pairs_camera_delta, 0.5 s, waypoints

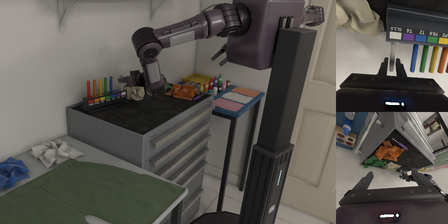R 277 -285 1717, -77 64 8, 24 39 -89, 110. L -229 -162 1544, -77 -6 63, -62 27 -74, 21. Base. Camera 1545, 7 -92 -39

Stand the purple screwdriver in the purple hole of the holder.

R: position x=+0 y=+0 z=+0 | L: position x=+44 y=+2 z=-21 rotation rx=-4.6 ry=+7.4 rz=-0.7 grip=+3 | base forward=+0 left=+0 turn_left=+0.0
